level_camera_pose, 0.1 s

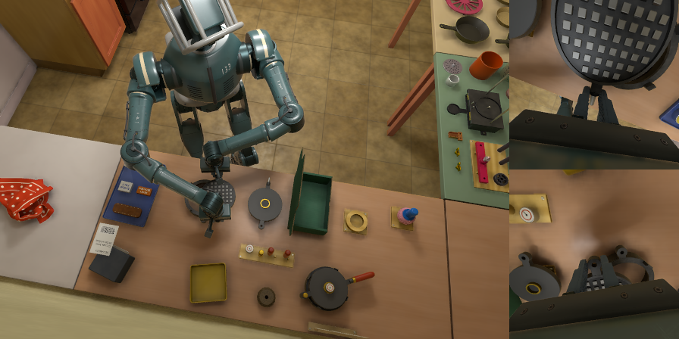R -109 1235 305, 1 100 0, -100 1 -5, 25. L -118 1244 495, 1 100 0, -100 1 -5, 17. Base. Camera 1335, 2 92 38, 100 -3 0
R473809326501600500400501495025 L470811374501600500400501495017 B500500500

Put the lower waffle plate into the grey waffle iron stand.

R464809328500600501400500494000 L462812375501600499400501495000
